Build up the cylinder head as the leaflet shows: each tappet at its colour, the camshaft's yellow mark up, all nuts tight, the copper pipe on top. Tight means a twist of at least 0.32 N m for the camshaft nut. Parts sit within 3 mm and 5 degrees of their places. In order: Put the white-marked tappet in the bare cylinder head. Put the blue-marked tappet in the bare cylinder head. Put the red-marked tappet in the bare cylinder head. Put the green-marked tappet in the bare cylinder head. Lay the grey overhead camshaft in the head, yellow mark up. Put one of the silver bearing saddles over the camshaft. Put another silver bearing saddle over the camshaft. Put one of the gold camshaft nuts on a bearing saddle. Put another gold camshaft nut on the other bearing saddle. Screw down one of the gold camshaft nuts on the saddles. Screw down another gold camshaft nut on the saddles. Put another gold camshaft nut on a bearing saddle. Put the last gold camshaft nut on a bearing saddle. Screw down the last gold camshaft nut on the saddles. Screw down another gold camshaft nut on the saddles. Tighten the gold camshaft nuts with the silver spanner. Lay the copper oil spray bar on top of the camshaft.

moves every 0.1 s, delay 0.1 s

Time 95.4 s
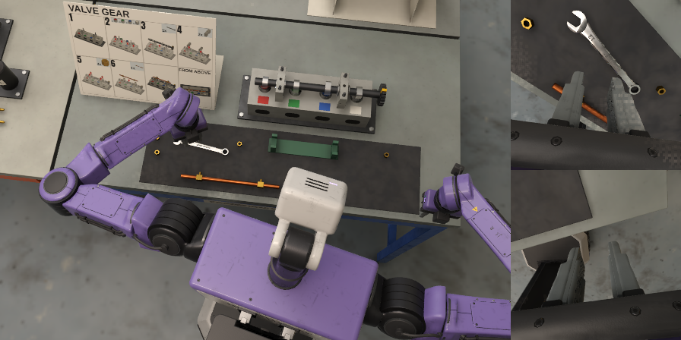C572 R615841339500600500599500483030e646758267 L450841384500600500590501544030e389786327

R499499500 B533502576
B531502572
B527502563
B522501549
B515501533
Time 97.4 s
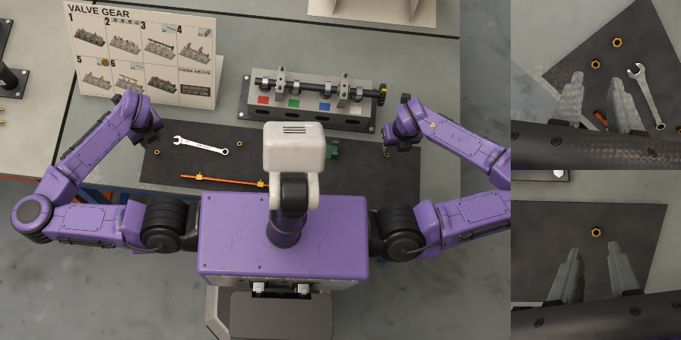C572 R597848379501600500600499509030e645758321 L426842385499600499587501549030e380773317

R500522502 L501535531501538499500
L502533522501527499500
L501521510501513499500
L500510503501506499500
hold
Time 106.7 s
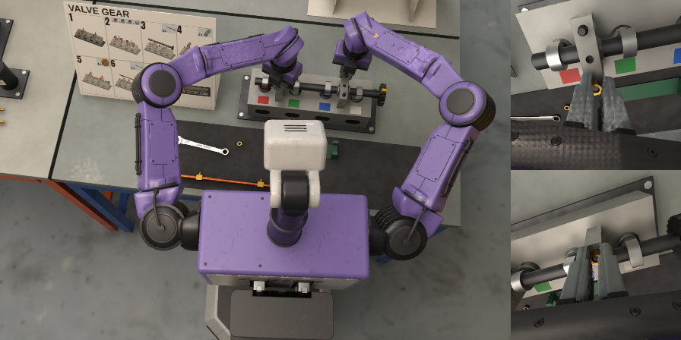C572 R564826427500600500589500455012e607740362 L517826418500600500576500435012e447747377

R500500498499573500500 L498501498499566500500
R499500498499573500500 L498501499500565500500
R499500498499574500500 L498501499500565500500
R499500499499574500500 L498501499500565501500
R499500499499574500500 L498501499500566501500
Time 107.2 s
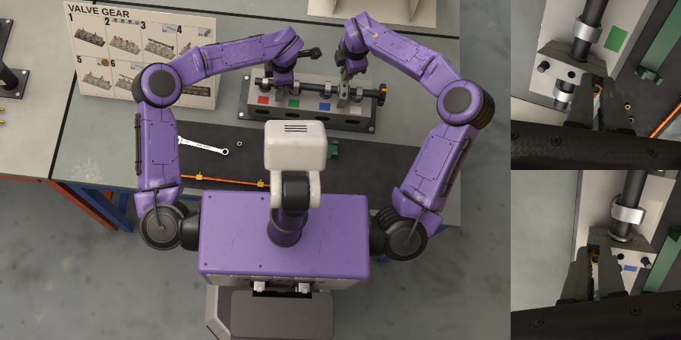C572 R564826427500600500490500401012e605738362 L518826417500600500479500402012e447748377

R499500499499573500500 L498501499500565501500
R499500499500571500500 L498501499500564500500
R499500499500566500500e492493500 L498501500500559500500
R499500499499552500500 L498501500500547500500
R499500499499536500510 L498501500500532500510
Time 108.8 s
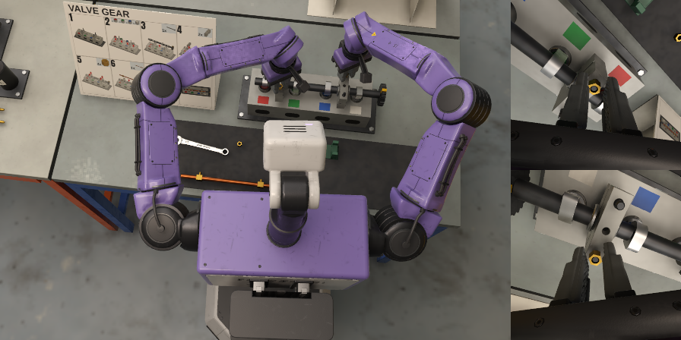C572 R564826427500600500426500433020e603736362 L517826417500600500426500433020e447748377

R500499501500427500500 L501500500500428500500
R500500500500427500500 L500500500500427500500
R500500500500427500500 L500499500500427500500
R500500500501427500500 L500500500500427500500
R500500500500426500500 L500500500500427500500
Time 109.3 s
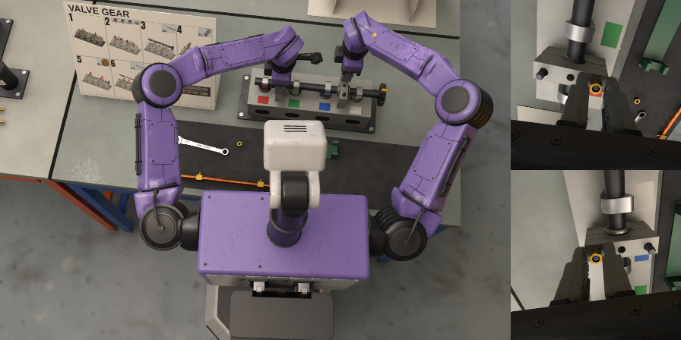C572 R564826427500600500514500401020e605738362 L517826417500600500514500401020e448748377

R500500500500426500500 L500500500500427500500
R500500500500426500500e501502500 L500500500500427500500
R500500500500427500500 L500500500500427500500e501497499
R499499499500427500500 L500500499500428500500
R499499499500427500500 L500499499500428500500
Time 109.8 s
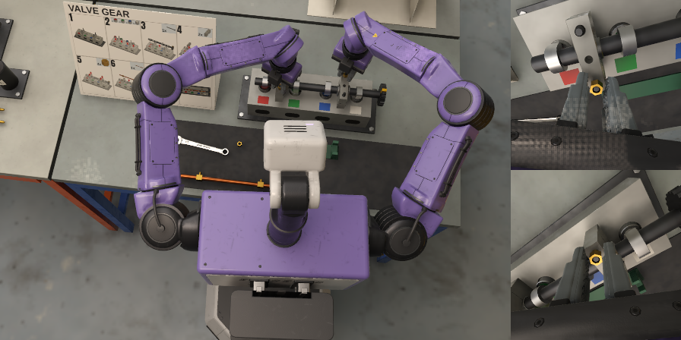C572 R564826427500600500595500468020e606740362 L517826418500600500594499466020e448747377

R500500500500426500500 L500500499500427501500
R501500500500426500500 L500500500500427501500
R500500500500426500500 L500500500500427501500
R500500500500427500500 L500500500500427500500
R500500500500427500500 L500499500500427500500
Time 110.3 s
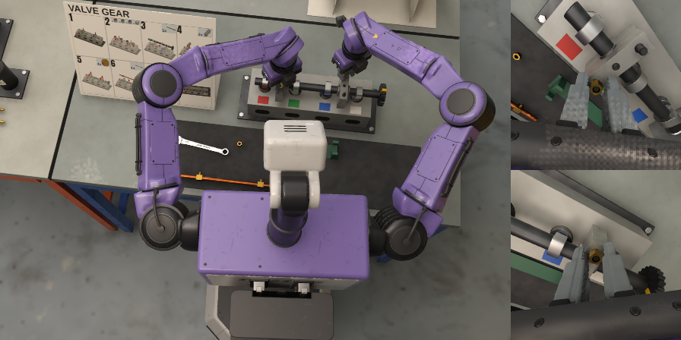C572 R564826427500600500564500577020e608742362 L517826417500600500566500575020e448747377

R500500500500427500500 L500500500500427500500
R500500500500426500500 L500500500500427500500
R500500500499426500500 L500500500500427500500
R500500500499430500500 L500500500500431500500e501497499
R500500500500447500500 L500500500500448500500
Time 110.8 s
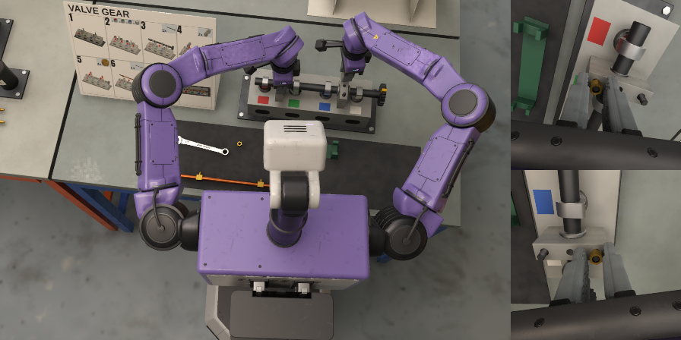C572 R564826427500600500472500596020e609743362 L517826417500600500476500597020e448747377

R499500500500467500500 L500500500500467500500
R500500499500482500500 L500499500500482500500
R500499500500488500500 L500500500500487500500
R500500500500488500500 L499500500500489500500
R500500500500488500500 L500500500500489500500
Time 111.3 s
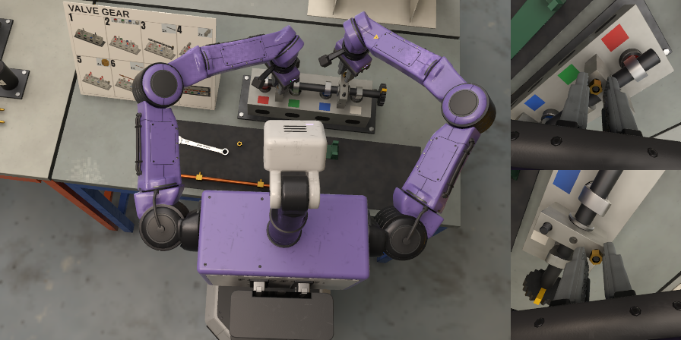C572 R564826427500600500438500578020e609743362 L517826417500600500441500581020e448747377

R500500500500488500500 L500500499500489500500
R500499500500489500500 L504502494498491500500e514483494
R500499500500489500500 L503502494498490500500e536456481
R500500499500489500500 L500499500500488500500e546446473
R501500499500488500500 L498497502501486500500e541457474
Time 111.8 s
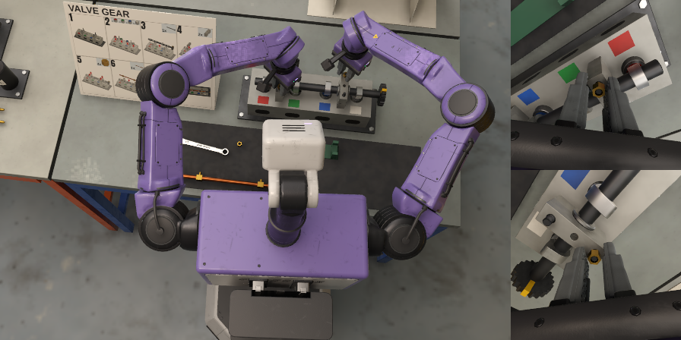C572 R563826428500600500426500568020e609744362 L518827417500600498431501572020e457736372

R501500498500485500500 L499497502502484500500e537470477
R500499499500483500486 L499498501501482500486e539478477
R498500501500486500500 L498500502500485500500e533484481
R500500500500492500500
R500500500500497500500
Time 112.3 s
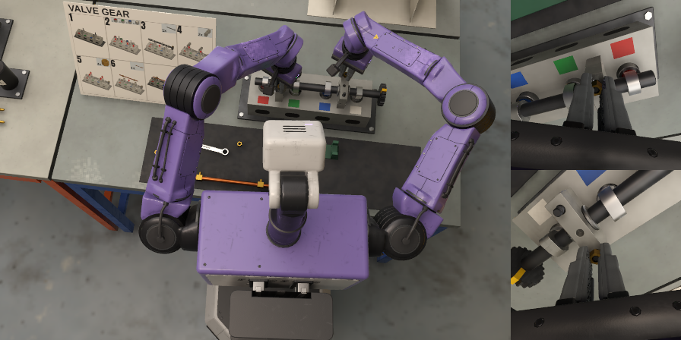C572 R564826427500600500414500551012e610744362 L517826417500600500416500555012e471727364

hold
hold
R500500500500524500500 L500500500500524500500
R500500500500549500500e497496500 L500500500500548500500
R500500500500568500500 L500500500500568500500
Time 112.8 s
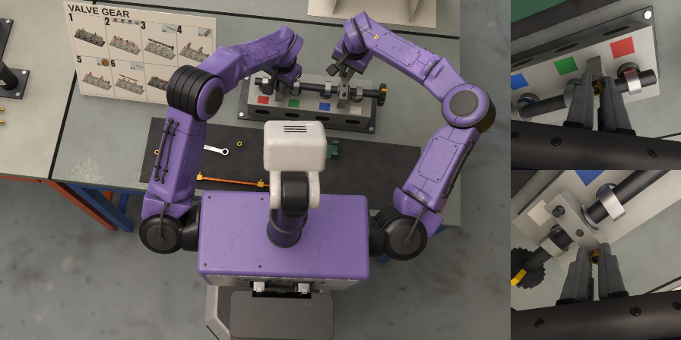C572 R564826427500600500428500569012e609743362 L517826417500600500431500572012e469727364

R500500500500573500500 L500500500500572500500
R500500500500573500500 L501500500500573500500
R500500500500574500500 L501500500500573499500e485508508
R500500500500573500500 L501500500500573499500
R500500500500574500500 L501500499500573499500
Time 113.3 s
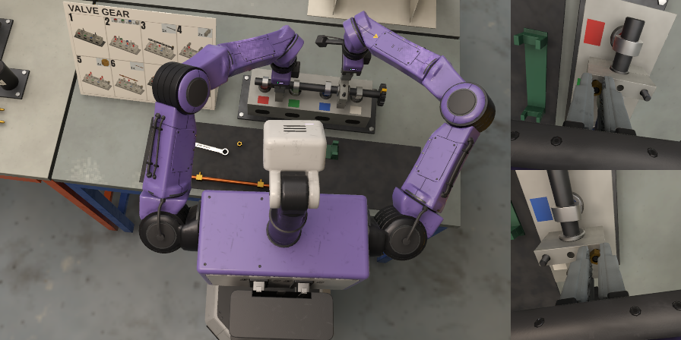C572 R564826427500600500528500596012e609742362 L517826418500600500531500595012e462731369

R500500500501573500500 L501500499500572499500
R500500500501574500500e497496500 L501500499500573499500
R500500500501573500500 L500500499500573499500
R500500500500574500500 L500500499500573500500e491507504
R500500500500573500500 L500500499500572500500
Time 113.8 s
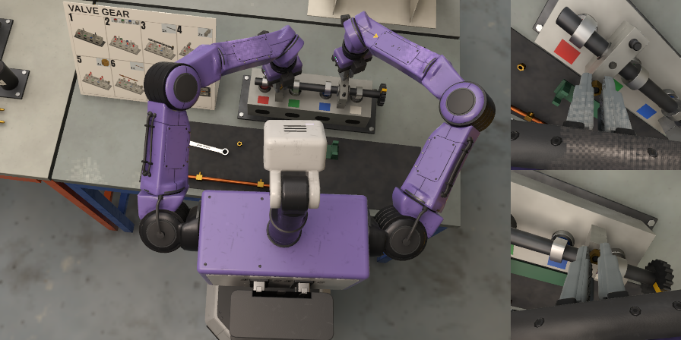C572 R564826427500600500598500520012e608741362 L517827418500600500599500517012e457735372

R500500500500574500500 L500500499500572500500
R500500500500573499500 L500500499499573500500
R500500500500574499500e495494500 L499500499499573500500e493506503
R500500500500573500500 L499500499500573500500
R500500500500574500500 L499500499500573500500
